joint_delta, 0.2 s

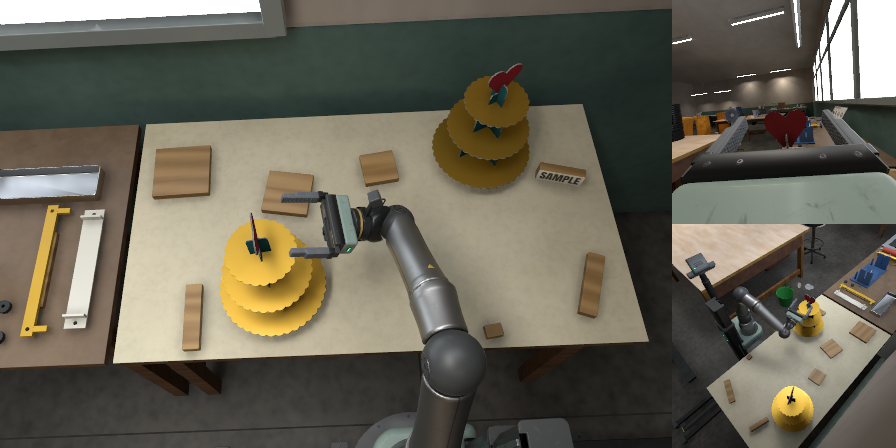R joints 105 17 22 106 -79 -99 60, 276 -436 335, 93 12 34, 13 -99 -1, 108. Torso joints 332. Base. Camera 181 51 1314, 1 -44 -90, -100 4 -3

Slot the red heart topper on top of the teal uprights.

done
